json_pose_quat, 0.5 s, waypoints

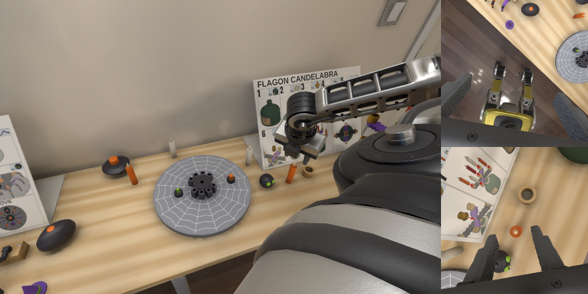R 224 -531 904, 3 -41 -91, -100 -6 0, 45. L 399 64 1299, 0 0 -100, 0 -100 0, 110. Base. Head -48 41. Camera 96 -63 1318, 50 -56 -66, -74 -67 0
{"right": {"position": [0.224, -0.531, 0.904], "rotation": [0.141, 0.712, -0.671, 0.153], "gripper": 0.045}, "left": {"position": [0.399, 0.064, 1.299], "rotation": [0.000, 1.000, 0.001, 0.001], "gripper": 0.110}, "base": [0.000, 0.000, 0.000], "head": [-0.838, 0.719]}

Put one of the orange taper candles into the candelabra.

{"right": {"position": [0.225, -0.538, 0.864], "rotation": [0.141, 0.711, -0.671, 0.153]}}
